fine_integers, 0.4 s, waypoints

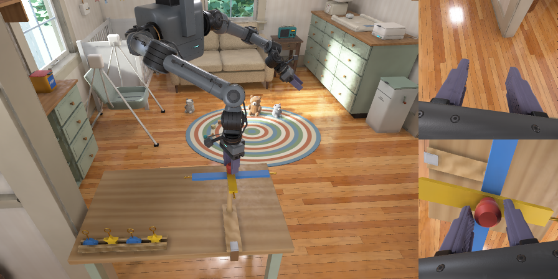R 620 -332 262, 0 -1 -100, -93 37 0, 43. L 529 425 296, 71 32 -63, 41 -91 0, 52. Base. Camera 1071 -949 937, -54 60 -58, 76 65 -3
62049,-33159,26222,17586,-25942,42,4260,52900,42511,29551,-26273,-5620,-12440,5241,0,0,0

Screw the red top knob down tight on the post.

62045,-33251,26258,26603,-16697,-10,4260,52881,42494,29527,-26277,-5620,-12436,5241,-4,-4,-3
